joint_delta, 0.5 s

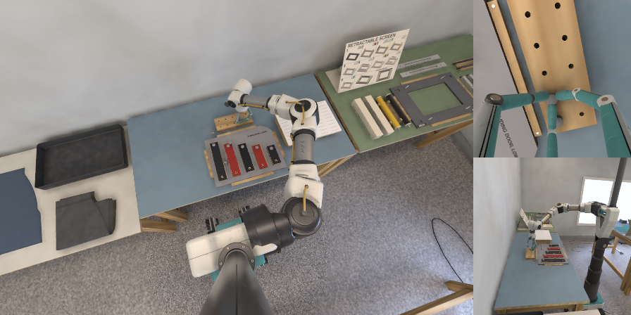R joints 84 33 -112 75 91 -64 88, 663 -251 34, 0 0 -100, 70 -71 0, 12, tips 0 -12 198, 11 7 198, -11 6 198. Torso joints 501. Base. Camera 30 -24 1140, 34 -11 -93, -30 -95 0

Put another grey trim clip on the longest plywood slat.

R510508504515501489506513t500524490i469482484m530483485 B500500500
